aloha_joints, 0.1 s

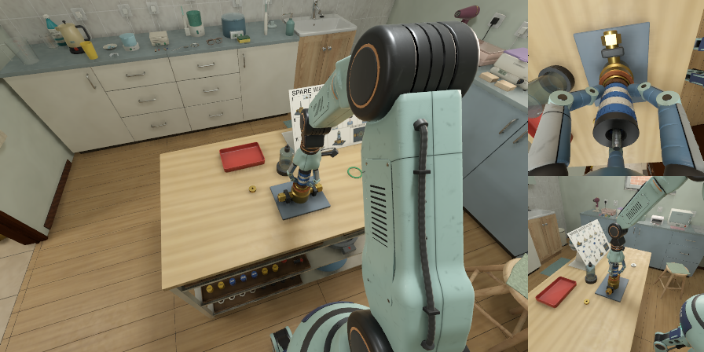R joints 11 32 104 1 38 -155, 479 -96 927, 0 0 -100, -79 61 0, 37, tips 0 -26 146, 24 13 146, -23 13 146. Torso joints 306. Base. Camera 43 187 1553, 60 -19 -77, -30 -96 0
[0.193, 0.562, 1.821, 0.024, 0.660, -2.699, 0.26, 0.000, -0.026, 0.146, 0.024, 0.013, 0.146, -0.023, 0.013, 0.146, 0.306, 0.000, 0.000, 0.000]

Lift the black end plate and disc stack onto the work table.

[0.193, 0.509, 1.816, 0.022, 0.717, -2.697, 0.15, 0.000, -0.019, 0.143, 0.013, 0.008, 0.141, -0.012, 0.007, 0.141, 0.306, 0.000, 0.000, 0.000]
